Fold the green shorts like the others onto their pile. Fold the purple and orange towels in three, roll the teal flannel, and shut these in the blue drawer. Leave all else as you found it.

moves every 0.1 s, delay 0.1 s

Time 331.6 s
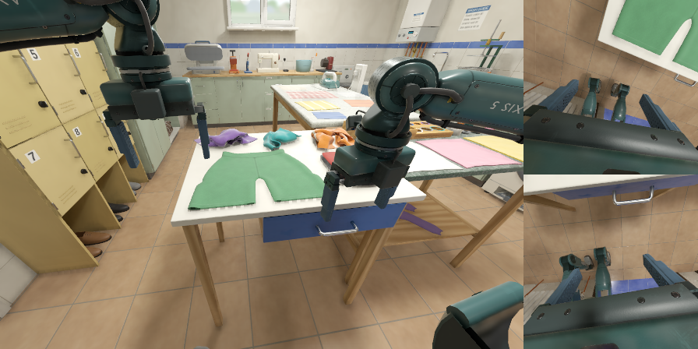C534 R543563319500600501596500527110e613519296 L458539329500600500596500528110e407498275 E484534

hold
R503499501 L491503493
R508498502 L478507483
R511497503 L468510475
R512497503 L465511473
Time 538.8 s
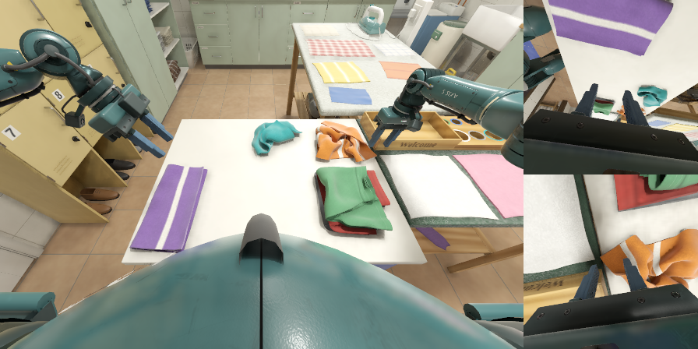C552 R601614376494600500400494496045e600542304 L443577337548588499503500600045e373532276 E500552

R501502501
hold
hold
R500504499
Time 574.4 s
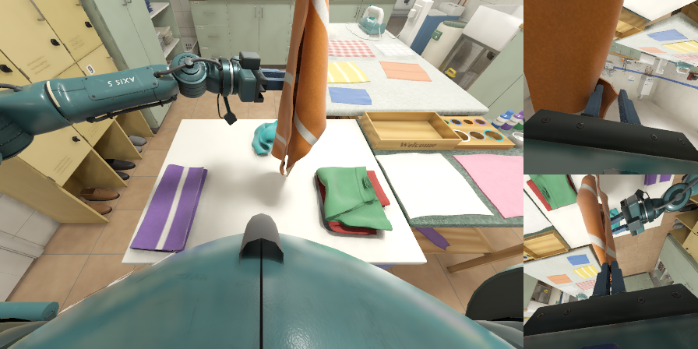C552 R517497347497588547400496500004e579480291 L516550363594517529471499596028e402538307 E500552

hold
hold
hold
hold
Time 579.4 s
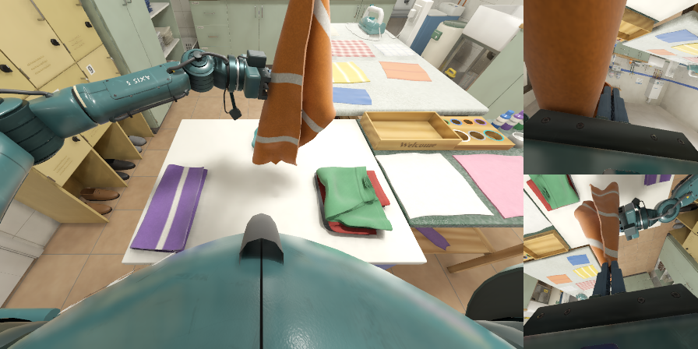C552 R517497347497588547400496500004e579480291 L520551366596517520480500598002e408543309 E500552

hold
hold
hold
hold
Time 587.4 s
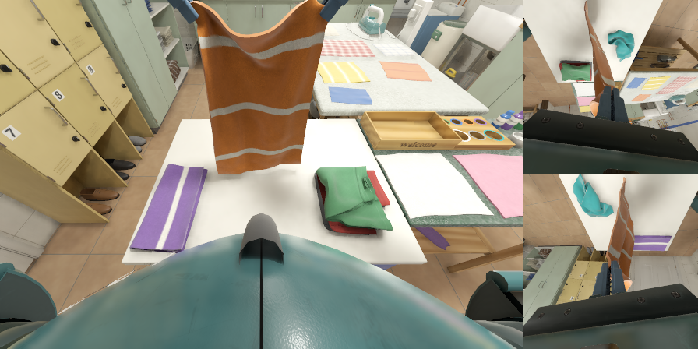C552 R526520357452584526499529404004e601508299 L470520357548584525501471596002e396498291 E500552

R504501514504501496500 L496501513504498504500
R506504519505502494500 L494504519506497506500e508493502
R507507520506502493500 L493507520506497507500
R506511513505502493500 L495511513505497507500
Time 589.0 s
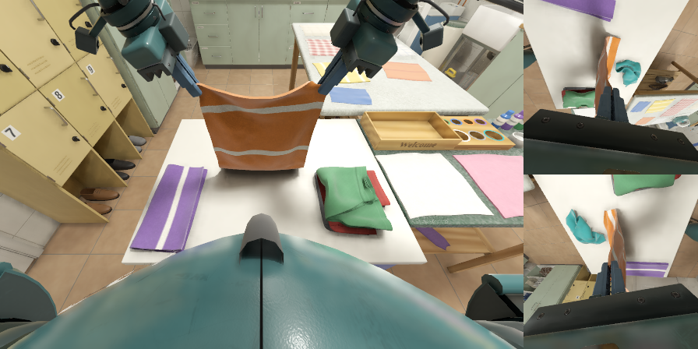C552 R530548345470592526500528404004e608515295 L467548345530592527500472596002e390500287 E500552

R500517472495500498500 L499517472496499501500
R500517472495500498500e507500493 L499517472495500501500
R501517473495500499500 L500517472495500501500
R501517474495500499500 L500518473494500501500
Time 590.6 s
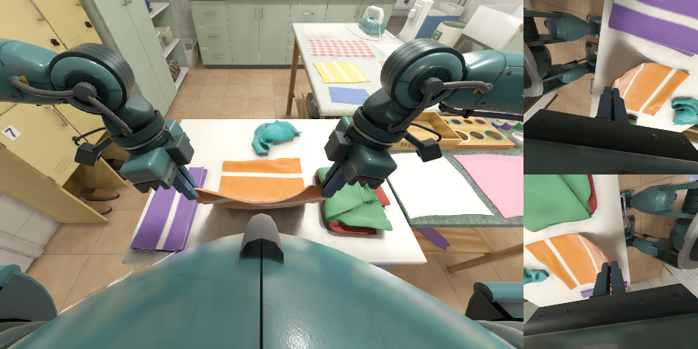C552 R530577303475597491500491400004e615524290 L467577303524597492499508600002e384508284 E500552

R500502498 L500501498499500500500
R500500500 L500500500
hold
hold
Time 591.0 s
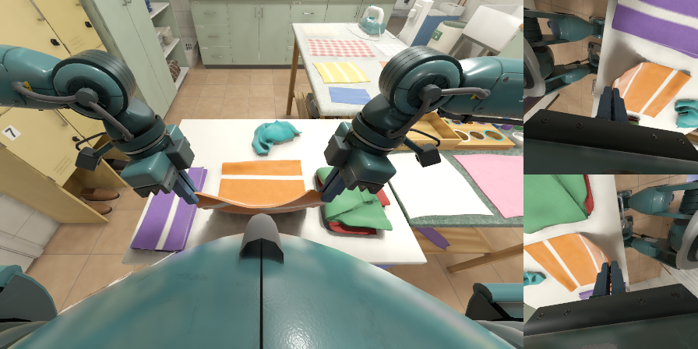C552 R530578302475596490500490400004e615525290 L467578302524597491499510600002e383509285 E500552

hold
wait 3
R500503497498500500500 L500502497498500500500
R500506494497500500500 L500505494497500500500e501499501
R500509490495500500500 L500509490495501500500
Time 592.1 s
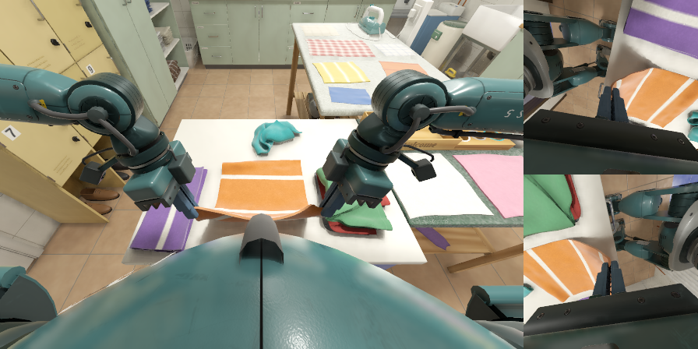C552 R530583296476595481500480402004e616527290 L466583296524595481500520598002e384510286 E500552

R501516482492500500500e501509500 L500516482491501501500
R501516483492500499500 L500516482491501501500
R500516483491500499500 L499515483491500501500
R500515484492500499500 L499515484492500501500
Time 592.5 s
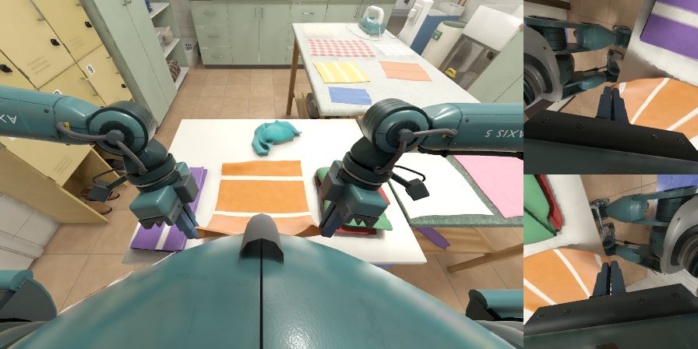C552 R530590288477593470500469405004e615530291 L466590289523592469501532595002e385514289 E500552

R500513486493500499500 L500513486493500500500
R501510489494500500500 L500510489495500500500
R500507492495500500500 L499507492496500500500
R500504496 L500504496
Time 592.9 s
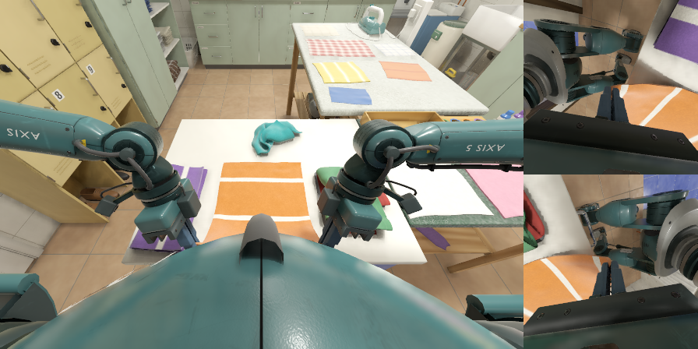C552 R530595283477589461500460408004e615534291 L466595283522589461500540592002e385518291 E500552

hold
L500500500
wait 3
R501501503499499498500 L500501503499500501500
R501503506499498496500 L501503506
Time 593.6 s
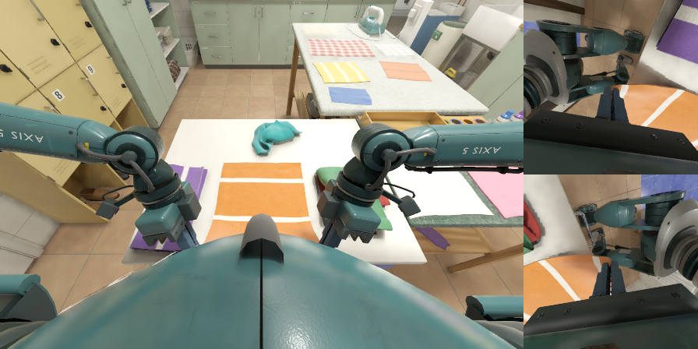C552 R530596282478589460500459409004e615535292 L466596282522589460500541591002e386518291 E500552

R501506511498497494500 L502506511498501502500
R501507514497496493500 L502507514497501502500
R501508517496495492500 L501508517496501502500e512502512
R501509518496495491500 L501509518496501502500
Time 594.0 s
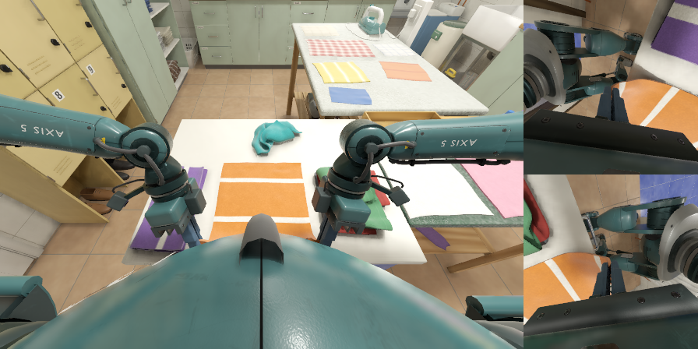C552 R531598287486589457500457410004e610535297 L467598287520588457500543590002e389519295 E500552

R500509519497496493500 L501509520497501502500
R500508520497497495500 L501509520497501502500
R500508521496498496500 L500508520496501502500
R500508521496498496500 L500508521496501502500
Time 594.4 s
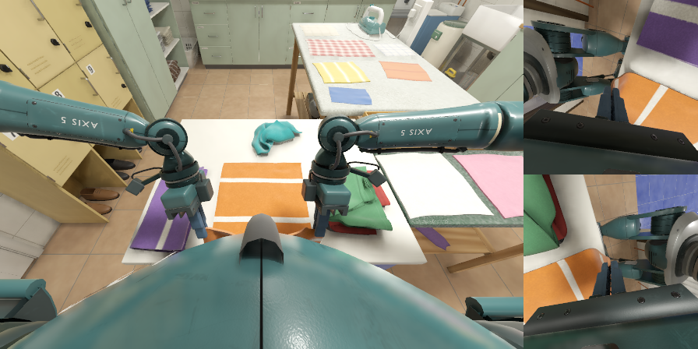C552 R531601294498588452501452412004e602536303 L467601295516587453500548588002e394521300 E500552

R499508520496497496500 L500508521496501501500
R499508519496497496500e482501511 L500508520496501501500
R500508519496497495500 L500508519496501502500
R500508520497498496500 L500509519497501502500
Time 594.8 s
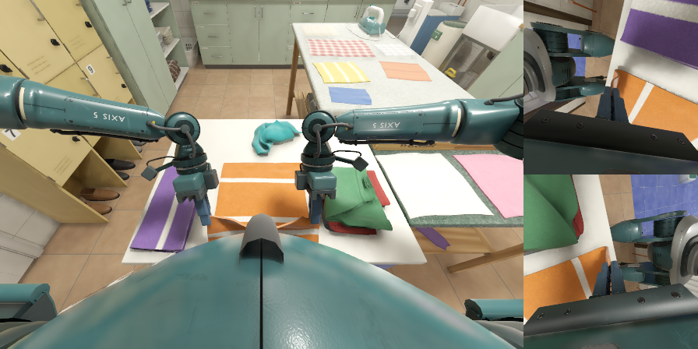C552 R531605303505584447501447415004e595538308 L467605303514584447500553585002e398525304 E500552

R500510519497498497500 L501510519497501501500
R500512518498499498500 L500512518497501501500
R500513517498499498500 L500513518
R500513517498499499500 L500514517499500501500
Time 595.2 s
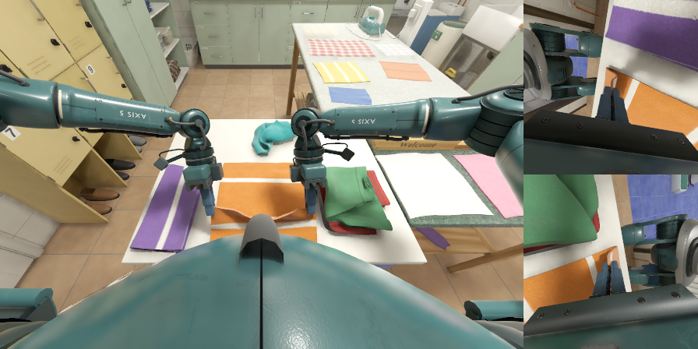C552 R531609311511582443500443418004e588540311 L467609311511581443500557582002e404529308 E500552

R499514517 L500514517499500501500e513509507
R499515517499499499500 L500515516498500501500e515510508
R500515515499499499500 L500515515e514510507
R500513513499499499500 L500514513499500500500
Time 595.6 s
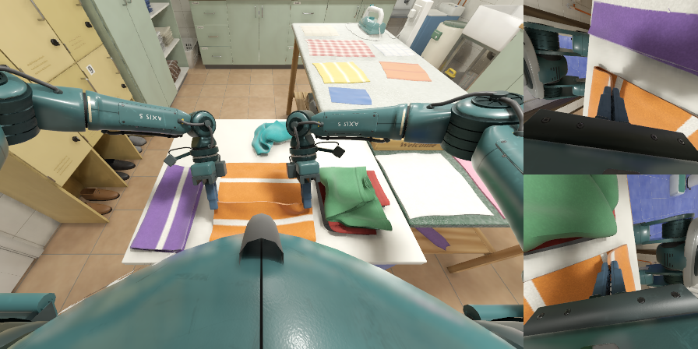C552 R531615318513580441500441419004e582544313 L467615318510580441500559581002e409534311 E500552

R500510509 L500510510499501500500
R499507507499500500500 L500507507
R500504504 L501504504
L500502501
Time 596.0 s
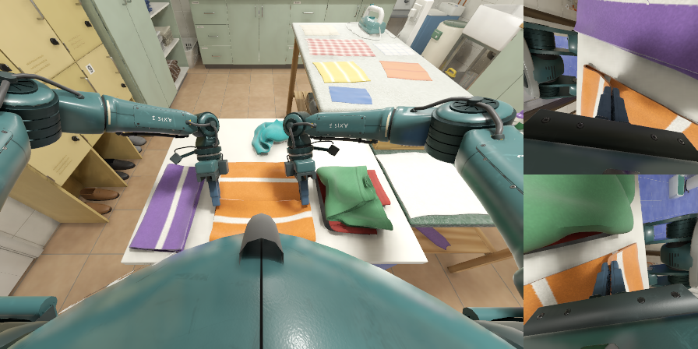C552 R531619322514579441500440420004e578546314 L467619323509579440500560580002e414536312 E500552

L500500500
hold
hold
R500501501 L500501503499500500500
L500501506
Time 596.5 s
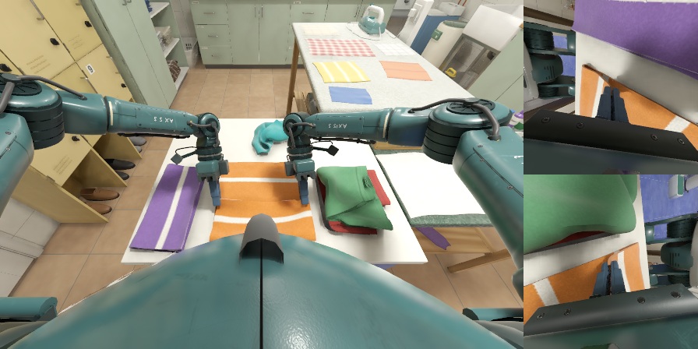C552 R531619323514579440500440420004e578547314 L467619323509580440500560580002e414537313 E500552

R501502501499500499500 L500502507499499500500
R501502501 L500501507
L499501504
hold
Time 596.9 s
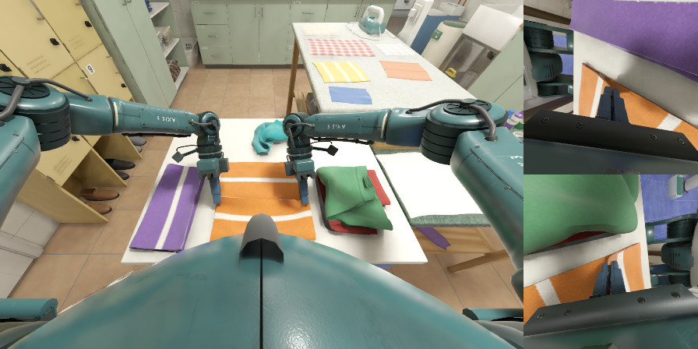C552 R531620323514579440500439421004e577547314 L467620325510579439499561579002e415538313 E500552

hold
L500500500
hold
R500500500500500500516 L500500500500500500517
hold
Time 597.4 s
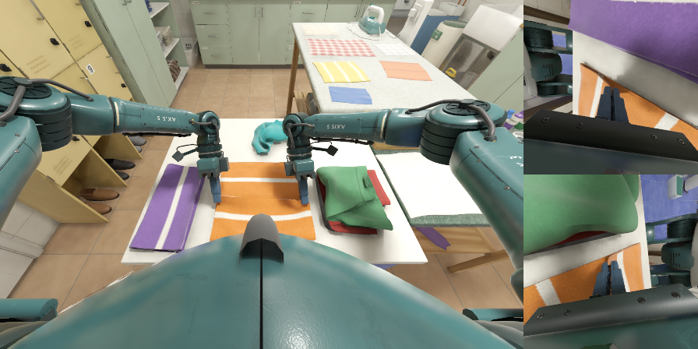C552 R531620323514579440500439421004e577547314 L467620326510579439499561579002e416538313 E500552

hold
hold
hold
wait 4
R501498506501500500526 L501498504501500500526
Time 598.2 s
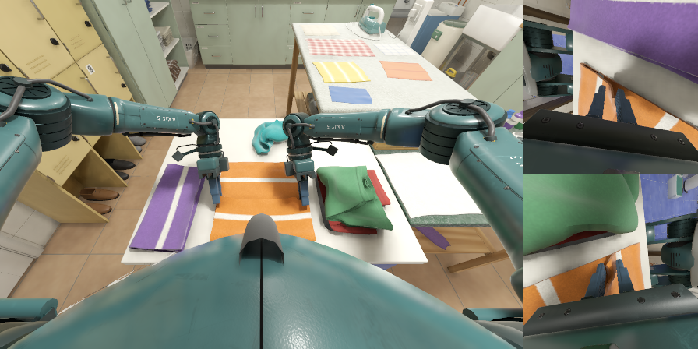C552 R531620323514579440500439421020e577547314 L466620326510579439499561579019e415538313 E500552

R501495512503500501500 L501495508503500500500
R501492518505500501500 L502493514505500500500
R501491522507501502500 L502491518507501499500
R500490527509502503500 L503490522509501499500
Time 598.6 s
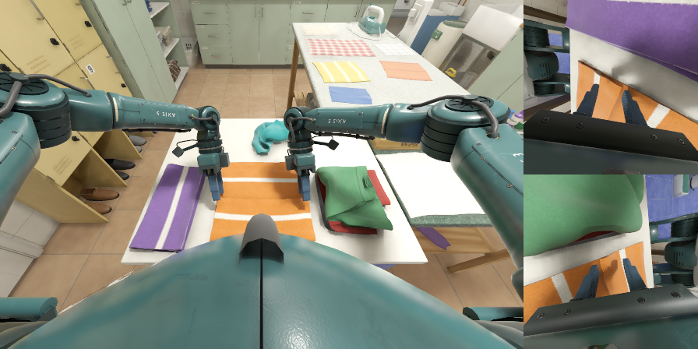C552 R532618329514582444500443418046e576546315 L467618330510582443500557582045e416537313 E500552

R499490529510502504500 L504490525510500500500
R498490529512502504500 L504491527512500500500
R497491529513502505500e504487500 L504491528513500500500
R496493528514503506500 L504493529513500500500
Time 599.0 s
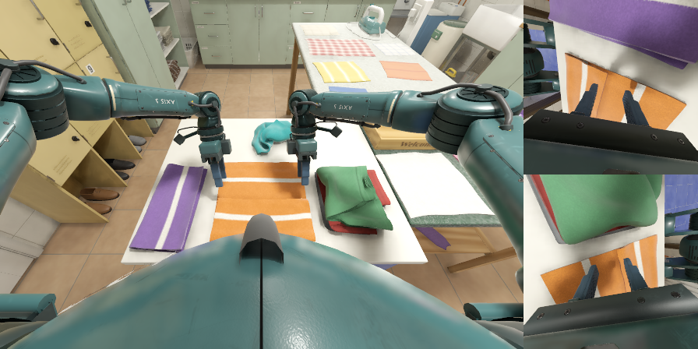C552 R531614341507590457500457410046e577542315 L468614340510590457501543590045e417533314 E500552

R496496529514503506500 L504496530514500500500
R496501530514502506500 L504501531514500500500
R497505531514501505500 L504505531514500500500
R498510529513501504500 L503510529513500500500
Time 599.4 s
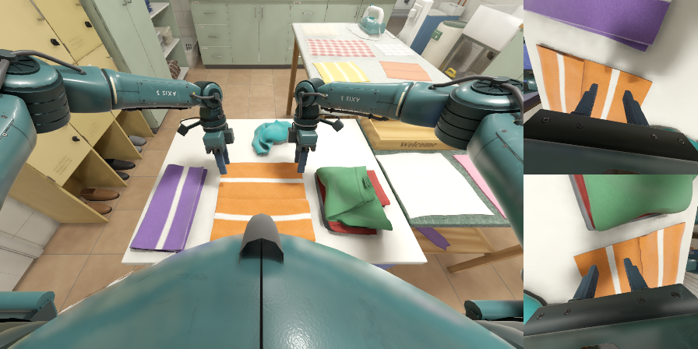C552 R529613353498597475501475403046e579539314 L470613353510596475501525597045e419531314 E500552

R498513526511501504500 L502513526512500500500
R498512521509501504500 L501513521509499500500
R499509516507501503500 L501510515507500500500e505502501
R499505508 L501505508504500500500e504499501
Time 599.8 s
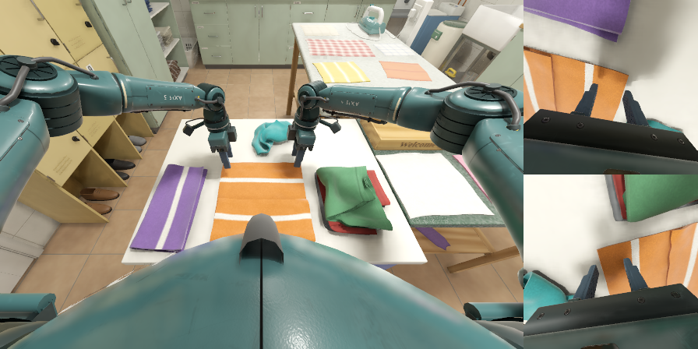C552 R529618363492599490500490401046e579541314 L471618363510599490500510599045e422533315 E500552

hold
hold
R500500500
R501501500 L500501500
R500504500501500500500 L500504500
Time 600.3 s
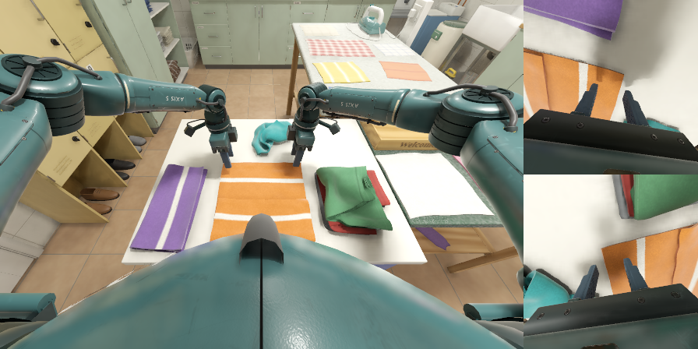C552 R528619364492599492500492400046e578542314 L471619364510599492500508600045e423533316 E500552

R500509500 L500509500
R500511500 L500511500
R500510500500500501500 L499511500500499501500
R500506500
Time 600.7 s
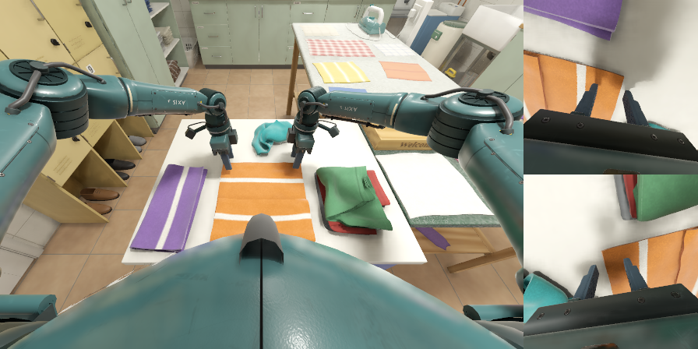C552 R529622364492599493500492400046e578544314 L471622364510599492500508600045e424535316 E500552

L500502500500500500500
hold
hold
hold
R500502500 L500501499
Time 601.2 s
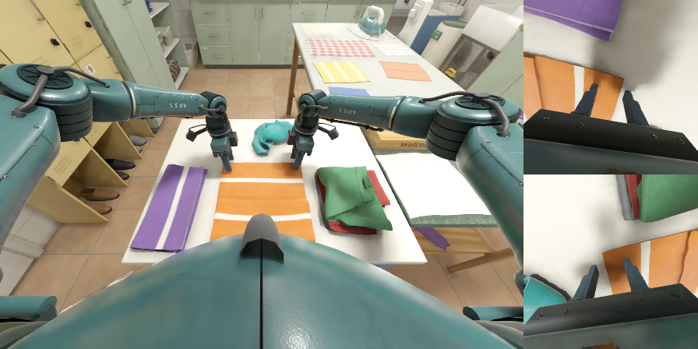C552 R529623364491599493500493400046e578545314 L471623364510599492500508600045e424536316 E500552

R500503500 L500503499
R499504500 L500504500
R499504500 L500504500
R500504500 L501504500
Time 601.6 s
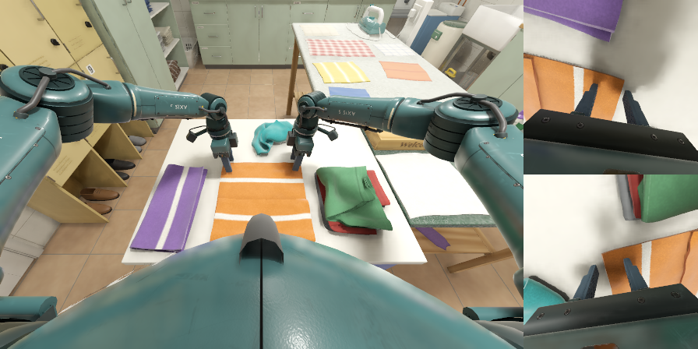C552 R528624364491599492500492400046e578545314 L471624364509599492500508600045e424536316 E500552

R500504500 L500504500
R500504500 L500504500
R500504500 L500504500
R500499500 L500500500
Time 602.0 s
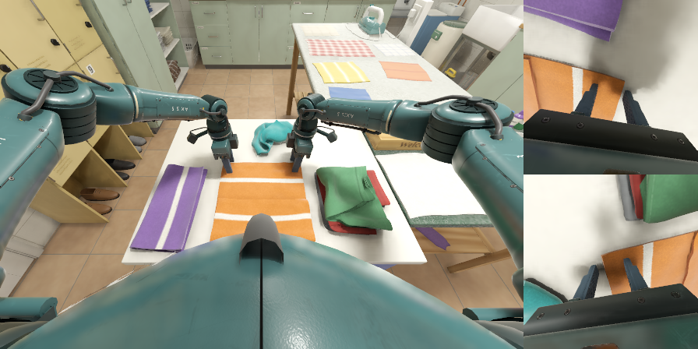C552 R528626364491599493500493400046e577546314 L471626364510599492500508600045e424537316 E500552

hold
hold
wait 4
R500501500 L500501500
R500502500 L500502500
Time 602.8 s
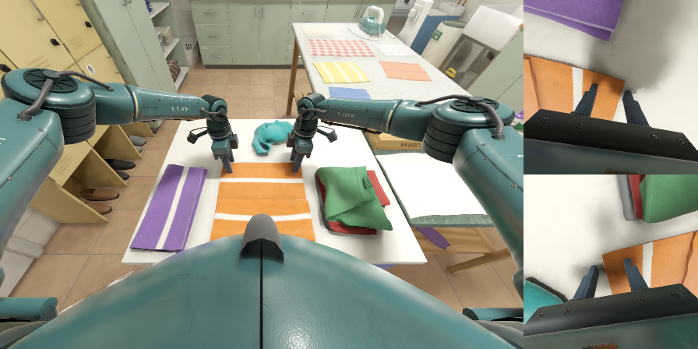C552 R528626364491599493500493400046e578546314 L471625364509599492500508600045e424537316 E500552

R500503500
R500503500
R500503500
R500503500
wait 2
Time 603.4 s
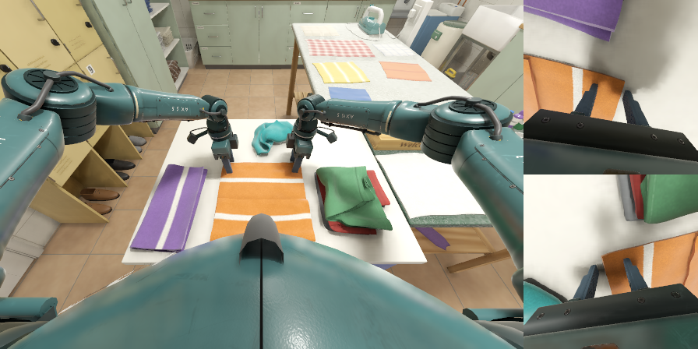C552 R528626365491599493500493400046e577547314 L471626364509599492500508600045e424537316 E500552

R500503499498500500490 L500502499499500501490
R500503497497500500500 L500502497498500501500
R500503495497500500500 L500502496497501500500
L500502496
R500503496498500500500
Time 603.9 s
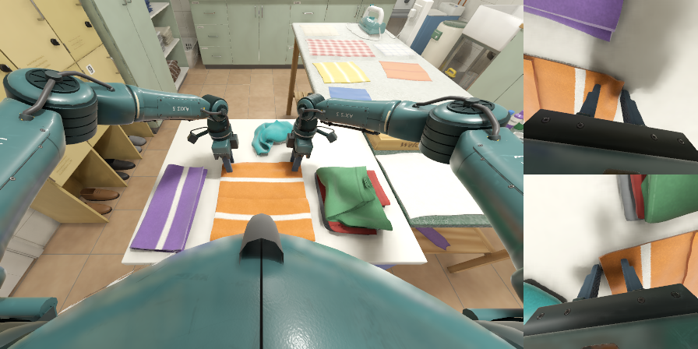C552 R528626364491599491500491400037e577547314 L471626364509599491500509600036e425537316 E500552

hold
hold
hold
hold
R500503496498500500490 L500502496498500500490
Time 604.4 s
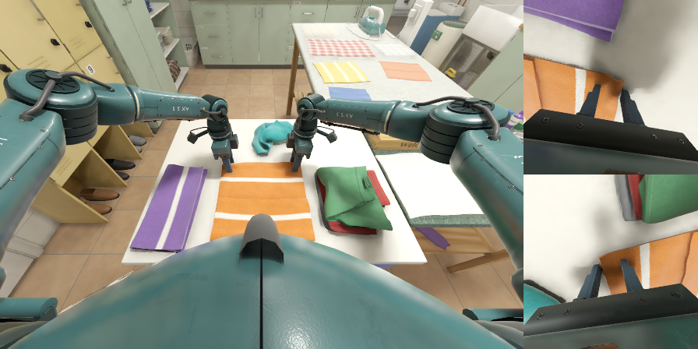C552 R528626364491599491500491400037e577547314 L471626364509599491500509600036e425537316 E500552

R500503493496500500500 L500503494496500500500
R500503493496500500500 L500502494
R500503495497500500497 L500503495497500500497
hold
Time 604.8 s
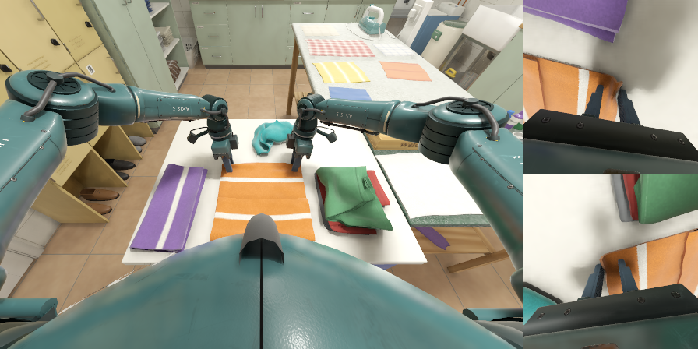C552 R528626363491599488500488401025e577547314 L471626363509599488500512599024e425538316 E500552

hold
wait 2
R500503496497500500490 L500503496498500501490
R500503493495500500500 L500502494496500501500
R500503493495500500500 L500502494495500500500
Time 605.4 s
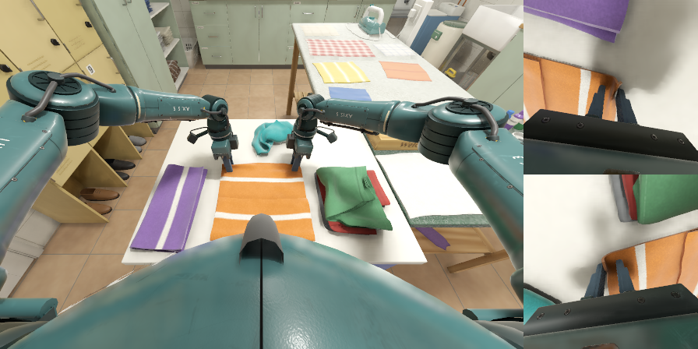C552 R528626362491599487500487401017e576547314 L471626362509599487500513599016e425538316 E500552

L500502496
hold
hold
R500503495497500500492 L500503496498500500492
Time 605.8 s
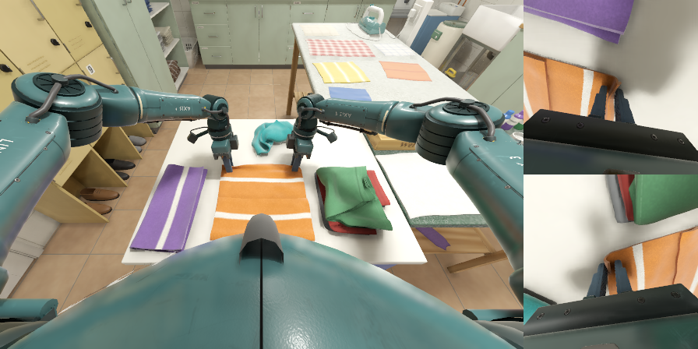C552 R528626361491598484500484401016e576547314 L471625361509598484500517599015e426538316 E500552

R499503493496500500492 L500502495497500500492
R499503493496500500493 L500502494496500500494
L500503496
hold
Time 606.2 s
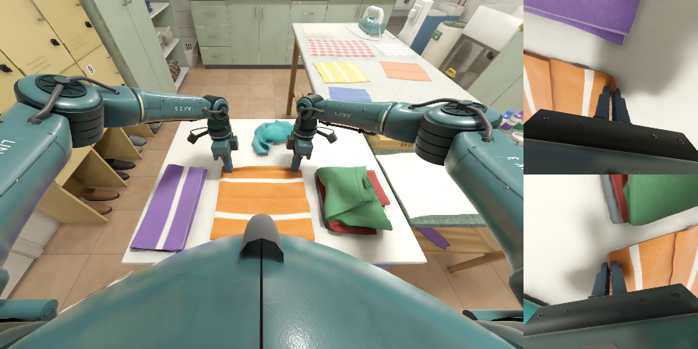C552 R528626360491598481499481402007e575548315 L471626360509598480500520598006e426539316 E500552

hold
L500502499
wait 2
R500499498501499500500 L500500499502500500500
R500496497503499500500 L500496499504500500500
R501490497505500500500 L500491498506500500500
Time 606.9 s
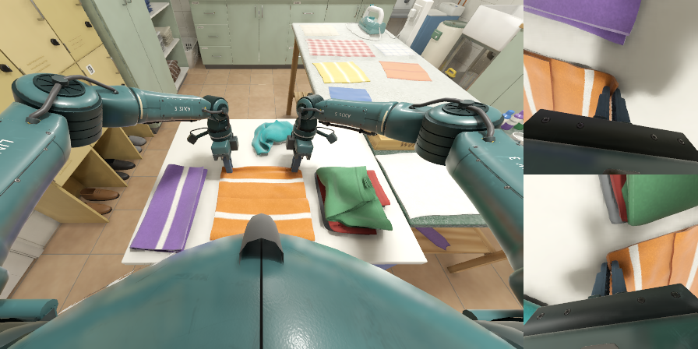C552 R528626359491598481500481402006e576548314 L471625359508598482500518598006e426539316 E500552

R501486497507500500500 L499487497508500500490
R501484496509500500495 L499485496510500500500
R500483495511500499500 L499484495511500500500
R501484493511500499500 L500484493511500500500
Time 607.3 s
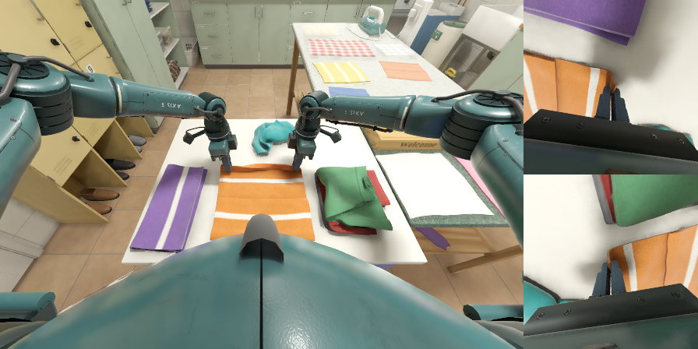C552 R528620358491599493500493400004e583543313 L471620358509599494500506600005e420532315 E500552

R501484492511500500500 L500485492511500500500
R501485491511500500500 L500485491512500500500e485481492
R500486490512500500500 L500486490512500500500e483486491
R500488489511500500500 L500487489511500499500e484488491
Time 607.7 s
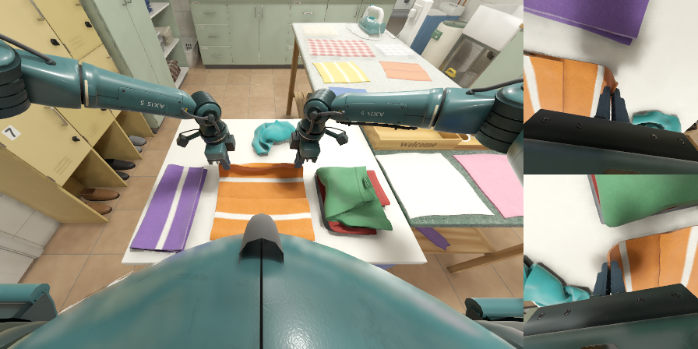C552 R528614354491599509500509400004e591537310 L471614354508599510501490599004e413523312 E500552

R501489489510500500500 L500488489510500499500e488488492
R501492491508500500500 L500491491508500500500e491492494
R500494494505500500500 L500494493506500500500e493497496
R500498497503500500500 Le496500498
